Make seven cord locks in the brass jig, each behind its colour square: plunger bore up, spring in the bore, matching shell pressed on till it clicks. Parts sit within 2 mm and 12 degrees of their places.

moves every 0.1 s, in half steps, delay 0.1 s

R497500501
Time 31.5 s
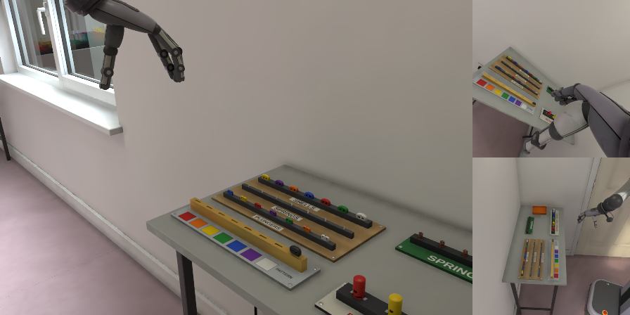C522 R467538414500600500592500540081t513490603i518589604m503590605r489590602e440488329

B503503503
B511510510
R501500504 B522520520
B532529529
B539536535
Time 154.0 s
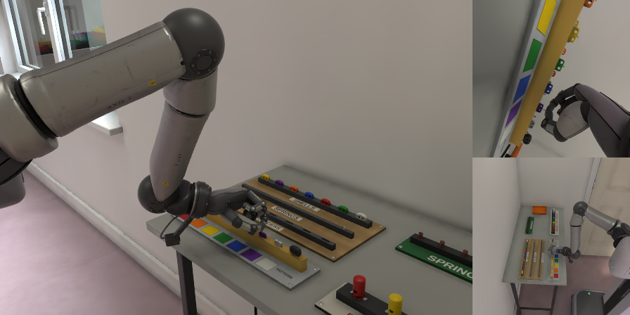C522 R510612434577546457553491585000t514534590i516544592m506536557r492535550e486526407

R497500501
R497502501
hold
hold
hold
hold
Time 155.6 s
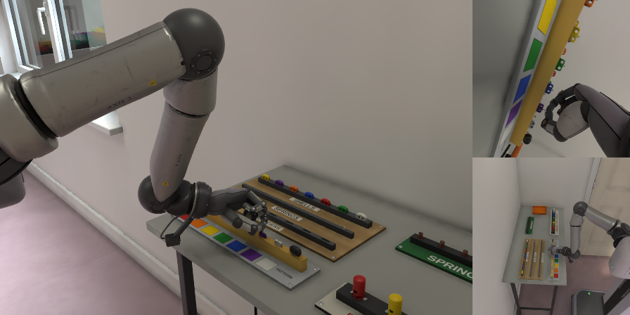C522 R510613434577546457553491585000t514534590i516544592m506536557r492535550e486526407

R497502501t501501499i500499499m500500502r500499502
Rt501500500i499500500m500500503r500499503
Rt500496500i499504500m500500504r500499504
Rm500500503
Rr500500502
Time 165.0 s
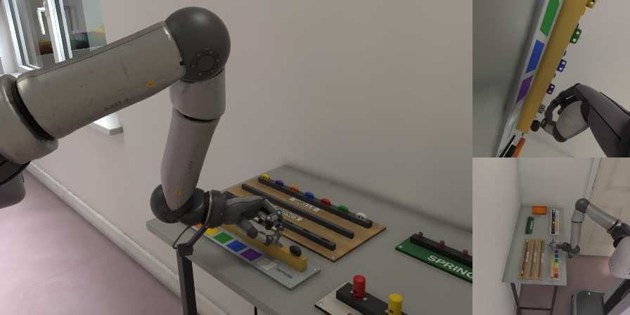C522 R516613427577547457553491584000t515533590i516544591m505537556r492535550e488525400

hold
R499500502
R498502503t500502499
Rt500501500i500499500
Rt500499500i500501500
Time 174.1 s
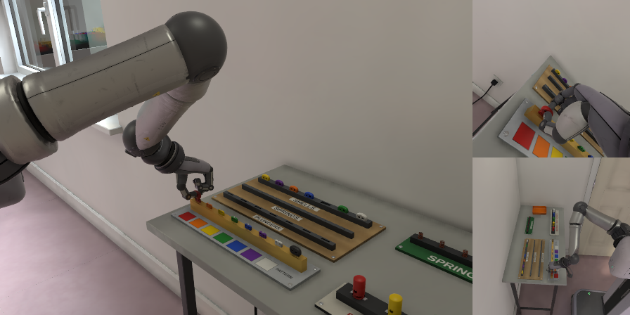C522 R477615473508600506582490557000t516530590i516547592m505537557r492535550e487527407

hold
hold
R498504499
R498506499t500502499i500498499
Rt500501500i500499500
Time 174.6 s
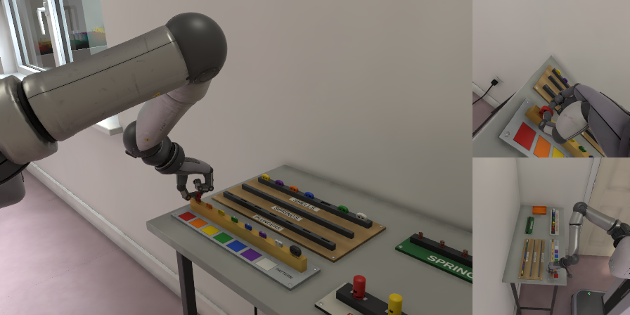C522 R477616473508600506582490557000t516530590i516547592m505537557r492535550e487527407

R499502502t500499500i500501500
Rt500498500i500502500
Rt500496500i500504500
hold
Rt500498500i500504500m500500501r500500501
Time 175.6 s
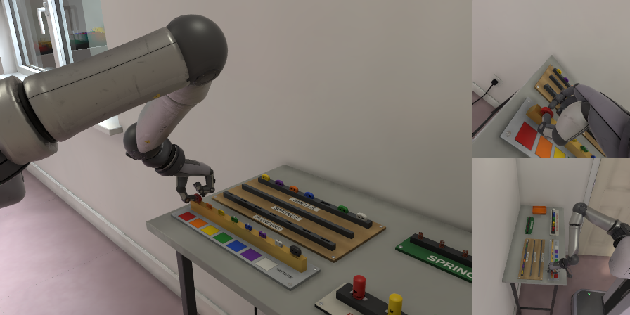C522 R477616473508600506582490557005t515527590i515552592m505537562r492533555e487528407

Rm500500501r500500501
R498496499
R498490499
R500484500e502496489
R503480502
R516482505
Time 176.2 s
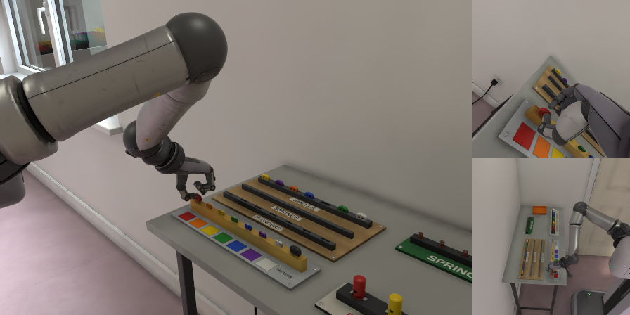C522 R477614473508600506582490557005t515527590i515552592m505536562r492533555e487527406

R534488509
R560494516
R587498523
R603498527
R610498528e506510490
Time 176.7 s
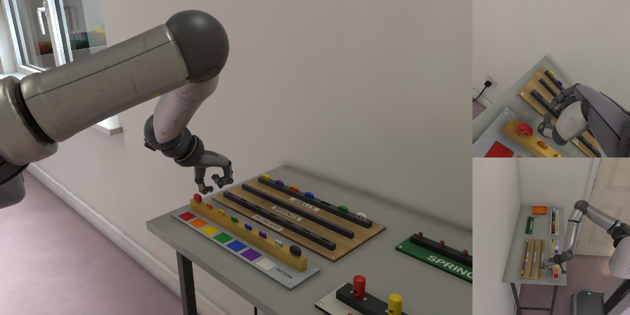C522 R491613476508600506582490557005t515527590i515552592m505536562r492533555e488526403

R611498529e507516497
R611498529e505518503
R612500528e503520511
R612498528e500522519
R603500527e499524525
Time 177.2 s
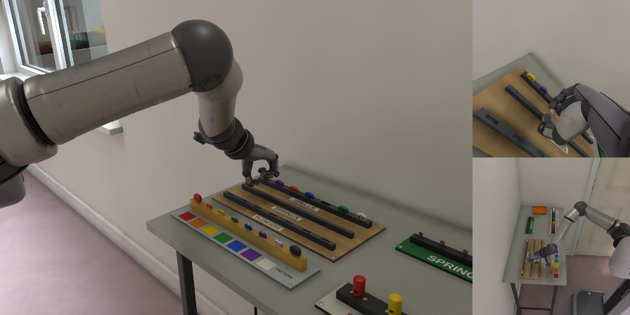C522 R516613483507600506582491557005t515527590i515552592m505536562r492533555e488530404

R586506525e499530525
R562514518
R536522511
R518518504
R506510501
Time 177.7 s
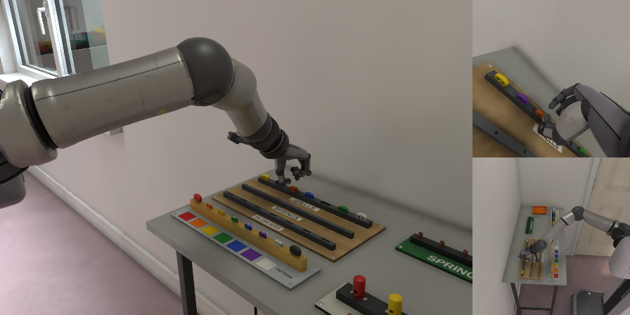C522 R529616487507600506582490557005t515527590i515552592m505536562r492533555e488536408

hold
hold
hold
R497510501
R497520501
R497522501
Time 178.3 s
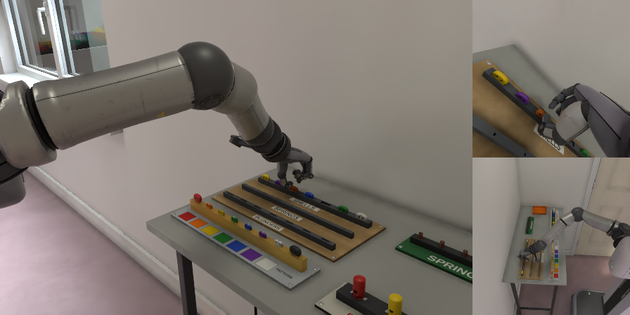C522 R529618487508600506582490557005t515527590i515552592m505536562r492533555e488537409

R497516501
hold
hold
hold
Rt500504500i501495500
hold
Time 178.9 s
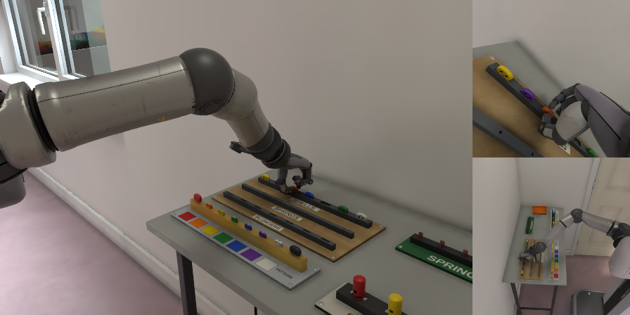C522 R529621487508600506582490557004t515527590i515551592m505536562r492533555e488539410

Rt500504500i501494499
Rt500503500i500494499
Rt500499499i500499499
Rt500501498i500498498m500500498r500501498
Rm500500497r500500497
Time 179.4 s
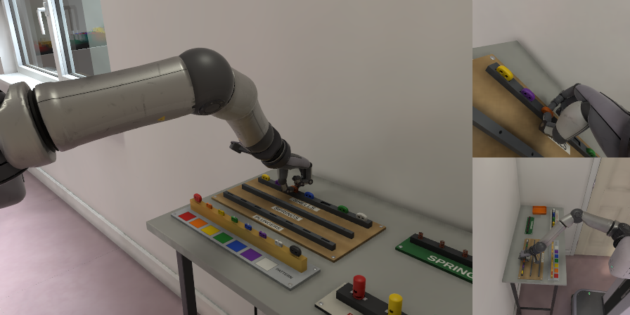C522 R529621487508600506582490557000t515529590i516547591m505537562r492534555e488539409

Rt500503499i500497499
Rm500500497r500500498
Rm500500497r500501498
hold
Rr500501498
hold
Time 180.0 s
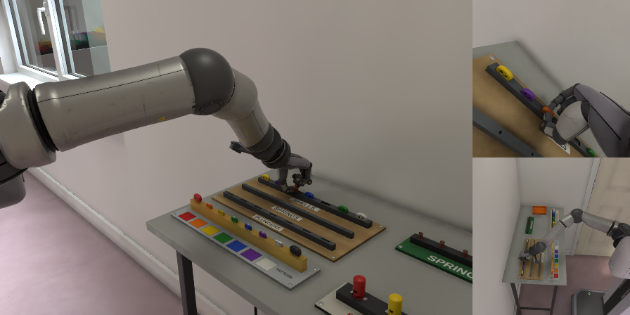C522 R529621487508600506582490557000t514530590i516546592m505537557r492535550e488539409

R498492499
R498484499
R496466500
R488452497
R468450487
R447458476
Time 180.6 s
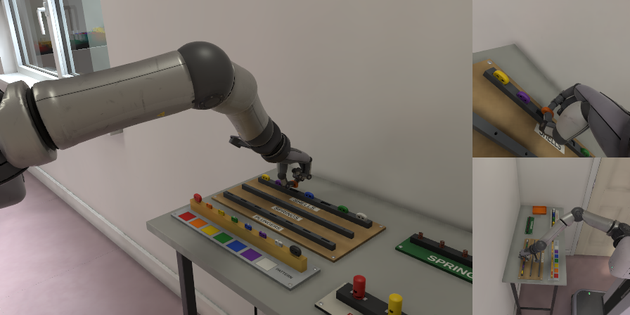C522 R529615486508599506582490557000t514530590i516546592m505537557r492535550e488534407

R417476463
R393488452e504464453
R378496445e504474455
R374496445e503480462
R374498445e501486472
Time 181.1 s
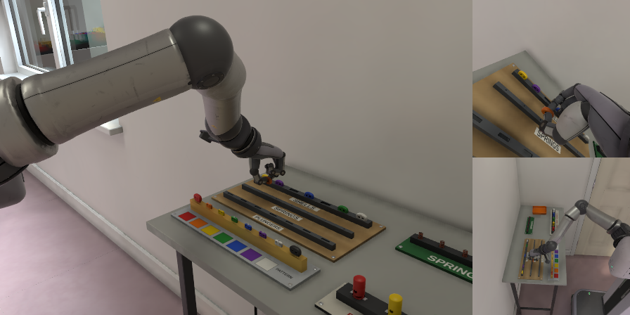C522 R509611477508599506582490557000t514530590i516546592m505537557r492535550e489526398

R376500446e500492481
R392502454
R413504462
R444508477
R466512486
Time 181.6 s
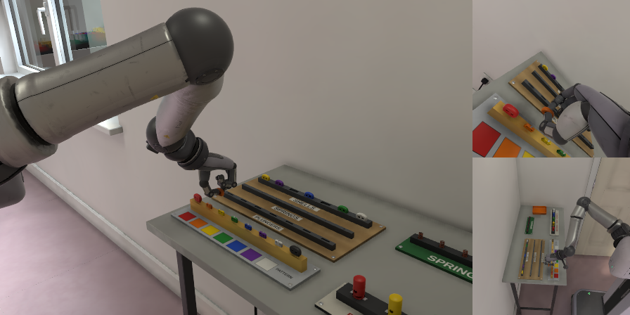C522 R486612466508599507582490557000t514530590i516546592m505537557r492535550e489525395

R484510495
hold
hold
hold
R499504502
R499508502
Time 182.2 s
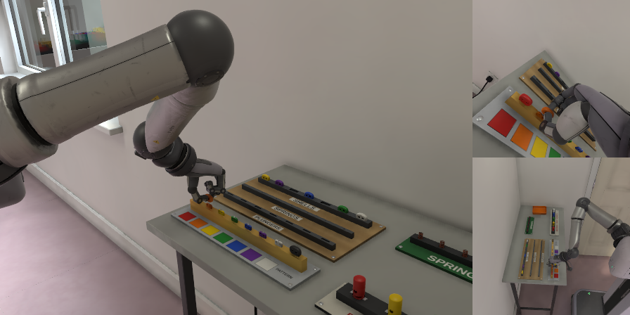C522 R483613465508600506582490557000t514530590i516546592m505537557r492535550e489526396

R500512500
R500510500
hold
R497502501
hold
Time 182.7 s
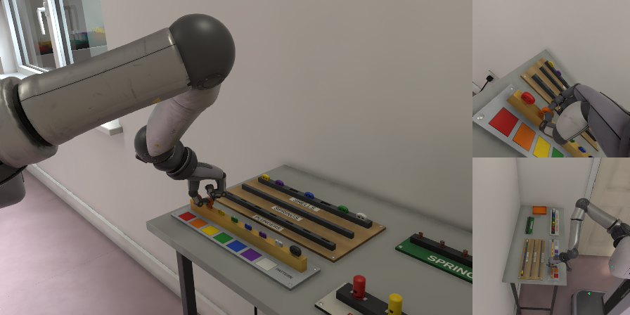C522 R484615465508600506582490557000t514530590i516546592m505537557r492535550e489527397

hold
hold
R499502502
R499506502i500499499
Rt500501500i500499500
Rt500499500i500501500
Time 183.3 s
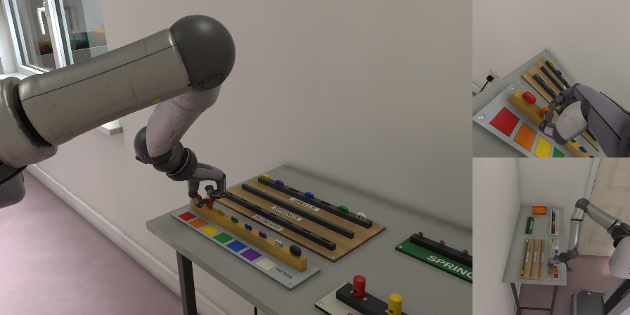C522 R484616465508600506582490557000t514530590i516546592m505537557r492535550e489527397

R498500499t500497500i500502500
Rt500496500i500503500
Ri499503500
Rt500499500i499504500m500500502r500499502
Rm500500504r500499504
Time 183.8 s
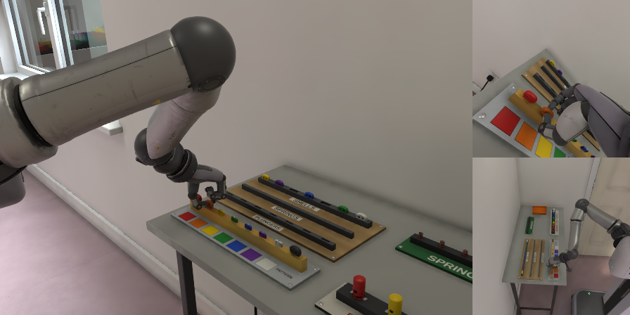C522 R484616465508600506582490557005t514526590i515550592m505537557r492535550e489528397

Rm500500504r500499504
Rm500500502r500500503
Rm500500502r500500502
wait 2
R499492502
R499486502
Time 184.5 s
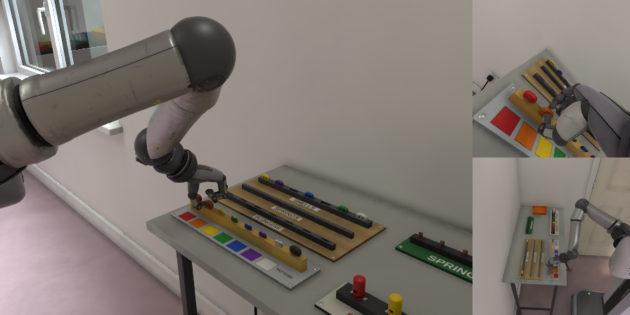C522 R484616465508600506582490557006t514526590i515552592m505536562r492534555e489527397

R500480504
R504480509
R517484525
R535492543
R555496567e495512535
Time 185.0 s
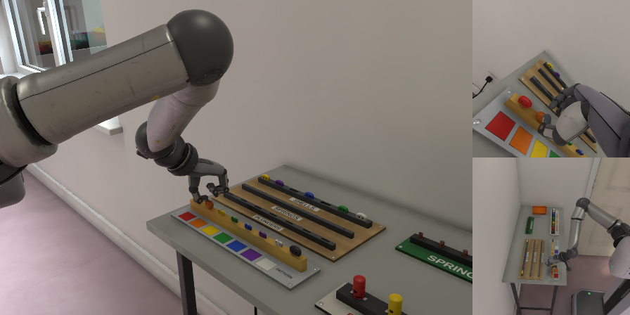C522 R485613468508600506582490557006t514526590i515552592m505536562r492534555e488525398

R569500586e493516545
R578498598e490524557
R580498602e486526564
R582498603e484532568
R581498600e480538570
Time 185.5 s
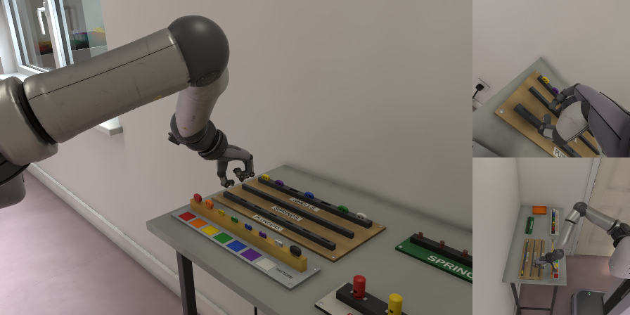C522 R501613487507600506582491557006t514526590i515552592m505536562r492534555e486530410

R570504588e480544563
R555510570
R535518546
R519522526
R507516511
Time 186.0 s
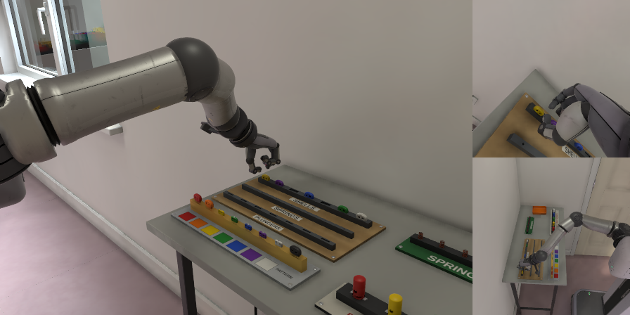C522 R514615503507600506582491557006t514526590i515552592m505536562r492534555e482539421

R501508503
hold
hold
R498510499
R498518499
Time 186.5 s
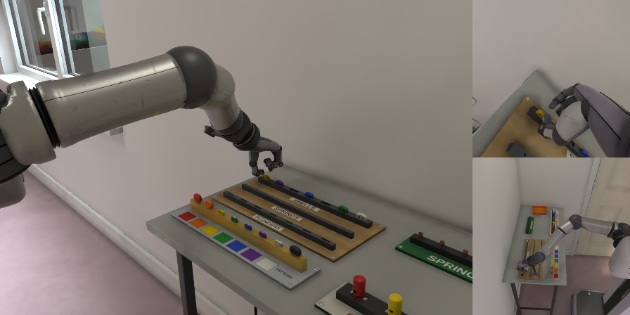C522 R515617504508600506582490557006t514526590i515552592m505536562r492534555e482540421

R497522501
R497516501
hold
R500502500
hold
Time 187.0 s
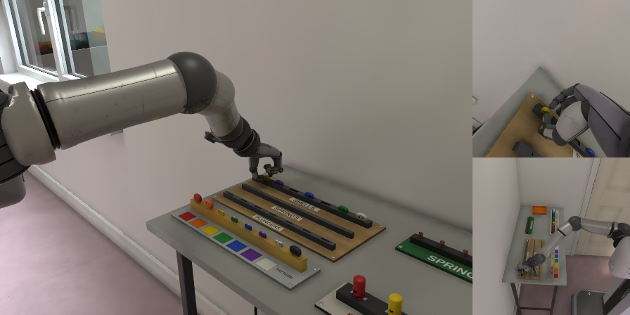C522 R515621504508600506582490557006t514526590i515552592m505536562r492534555e482542422

Rt500504501i500496500
Ri500495500
Rt500504500i501495500
Rt500503500i501495500
Rt500501500i501495500
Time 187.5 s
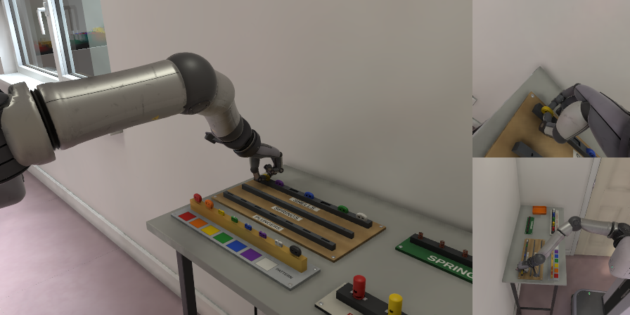C522 R515621504508600506582490557000t514530591i516547593m505536562r492534555e482542422

Rt500500499i500498499
Rt501501498i500498498m500500498r500500498
Rt501504498i501496498m500500497
Rr500500497
Ri500497499m500500497
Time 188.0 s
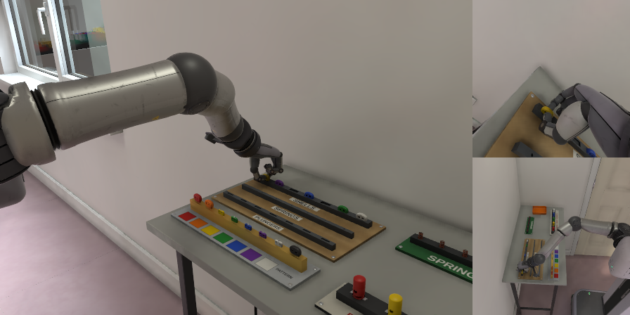C522 R515621504508600506582490557000t515529590i516546592m506536560r492534553e482542422

Rr500500498
Rm500500498r500501498
hold
R497492501
R497484498
R495466497
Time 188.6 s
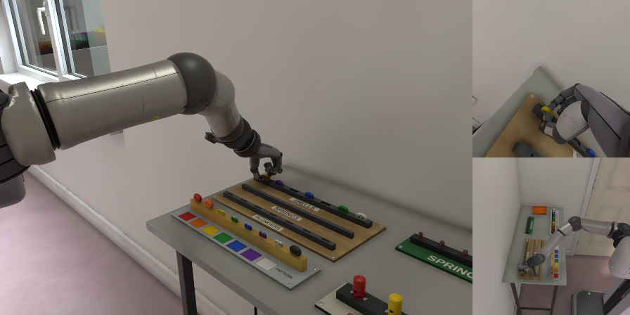C522 R515620504508600506582490557000t515529591i516546592m506536557r492535550e482542422

R492450490
R484450476
R477458457
R463476435
R453488417
